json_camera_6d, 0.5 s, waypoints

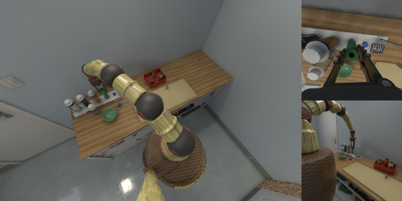R -453 -94 1051, 0 47 88, 79 -53 29, 38. Base. Camera 1054, 1 -47 -88
{"arm": {"position": [-0.453, -0.094, 1.051], "rotation": [-0.607, -0.702, 0.372, 0.795, -0.535, 0.287], "gripper": 0.038}, "base": [0.000, 0.000, 0.000]}

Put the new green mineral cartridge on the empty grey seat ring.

{"arm": {"position": [-0.453, -0.081, 1.074], "rotation": [-0.607, -0.704, 0.369, 0.795, -0.534, 0.288], "gripper": 0.001}, "base": [0.000, 0.000, 0.000]}
